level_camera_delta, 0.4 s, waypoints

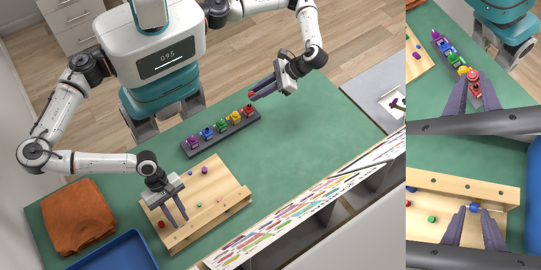R -110 1121 278, 32 84 -45, -81 0 -58, 31. L 154 1014 708, -68 73 -2, -3 0 100, 23. Base. Camera 1178, -3 88 47, 100 3 0

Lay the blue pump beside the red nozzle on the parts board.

R509523487499500500500 L500546500500500498477 B500500500
